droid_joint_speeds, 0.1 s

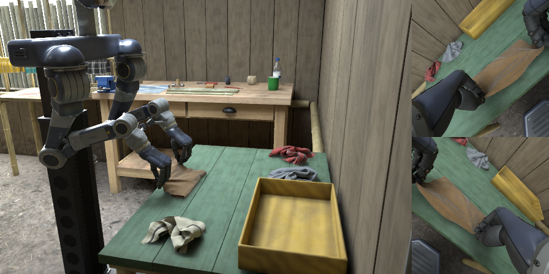R joints 29 -29 -45 131 -17 -74 -2, 312 -92 54, -6 3 -100, 99 14 -6, 0, tips 15 43 124, 21 54 126, 4 44 124, -12 47 122, -28 49 109. L joints -11 -20 -10 132 -8 -78 9, 316 110 53, -6 -2 -100, -98 17 5, 0, tips 12 -40 124, 17 -51 126, 4 -49 125, -12 -47 122, -28 -49 109. Torso joints 570. Base. Camera 776 -1149 580, -26 92 -30, 97 26 -2

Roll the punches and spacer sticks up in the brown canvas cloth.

[-0.09, -0.15, 0.14, -0.04, -0.01, 0.23, -0.05, 0.99, 0.000, 0.000, 0.000, 0.000, 0.000, 0.000, 0.000, 0.000, 0.000, 0.000, 0.000, 0.000, 0.000, 0.000, 0.000, -0.01, -0.11, 0.01, -0.03, -0.01, 0.14, 0.01, 1.00, 0.000, 0.000, 0.000, 0.000, 0.000, 0.000, 0.000, 0.000, 0.000, 0.000, 0.000, 0.000, 0.000, 0.000, 0.000, 0.000, 0.000, 0.000, 0.00]
